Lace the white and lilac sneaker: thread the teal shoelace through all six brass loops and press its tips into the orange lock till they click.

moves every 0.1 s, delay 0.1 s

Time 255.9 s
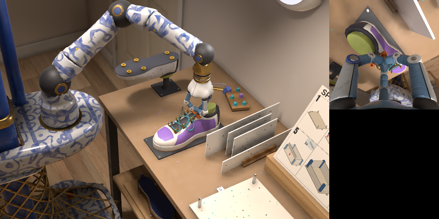C540 R537796598500600500433500425001t500489633i508505632m495503633e468718637

Rt500510493i489493491m513492488
hold
hold
R500502500t500511492i487492489m515491486
R500503500t500513491i485491487m516490484
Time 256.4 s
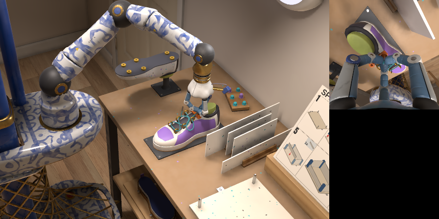C540 R537796598500600500433500425001t500490632i508505632m496503633e468718638

R500503500m517490484
Rt500515489i482489484m519489481
Rt500516488i480488482m521488479
Rt500518486i479487479m522487476
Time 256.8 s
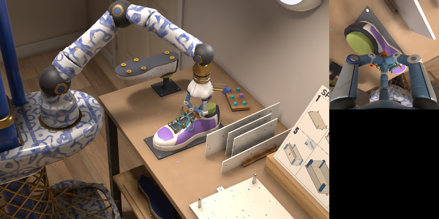C540 R537796598500600500433500425001t500490632i508505632m496503633e468718638

hold
R501503501
R501504500
R500504500
